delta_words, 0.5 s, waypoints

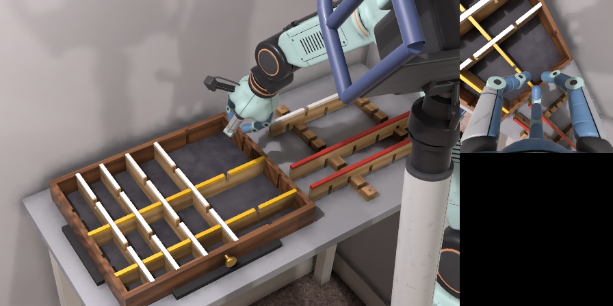R 44 978 1106, -28 91 29, 55 -10 83, 20, tips 0 -18 147, 16 9 146, -15 9 147. Base. Camera 1137, 2 69 72, 100 -3 0

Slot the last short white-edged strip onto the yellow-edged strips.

R right 83 up 9 away 110 tipaway 14 ccw 28 tipright 14 open 1t500500500i500500500m500500500 B500500500
